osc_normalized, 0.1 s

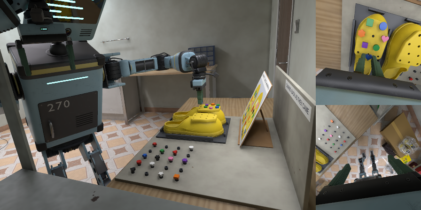R 419 -107 407, 0 0 -100, 0 -100 0, 110. L 391 573 137, 1 0 -100, 48 -88 0, 18. Base. Camera 1091 -239 440, -77 58 -28, 62 78 -10

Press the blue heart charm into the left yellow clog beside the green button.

[0.000, 0.000, 0.000, 0.000, 0.000, 0.000, -1.00, 0.003, -0.001, -0.016, 0.000, 0.000, 0.000, 1.00, 0.000, 0.000, 0.000]
